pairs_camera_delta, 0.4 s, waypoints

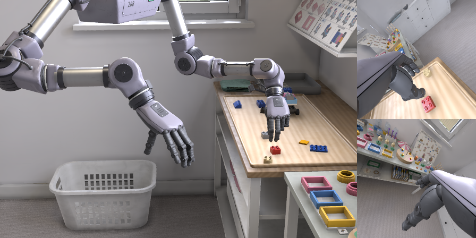R -25 87 1172, 1 94 34, 89 15 -44, 96, tips 15 -12 123, 26 105 124, 5 106 125, -16 106 122, -40 102 103. L 334 57 1716, 1 94 33, -1 -33 94, 44, tips 15 -17 124, 23 -77 125, 5 -77 125, -11 -40 66, -27 -38 60. Base. Camera 732, -1 -94 -34

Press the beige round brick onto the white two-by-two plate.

R: position x=+0 y=+0 z=+0 rotation rx=+0.1 ry=+0.0 rz=-0.1 thumb thumb_x=+0 thumb_y=+0 thumb_z=+0 | L: position x=-17 y=+48 z=-37 rotation rx=+0.1 ry=+9.1 rz=+3.3 grip=+1 thumb thumb_x=+0 thumb_y=+0 thumb_z=+1 index index_x=+0 index_y=+0 index_z=+0 middle middle_x=+0 middle_y=+1 middle_z=+0 ring ring_x=+0 ring_y=+0 ring_z=+0 little little_x=+0 little_y=+0 little_z=+0 | base forward=+0 left=+0 turn_left=+0.0
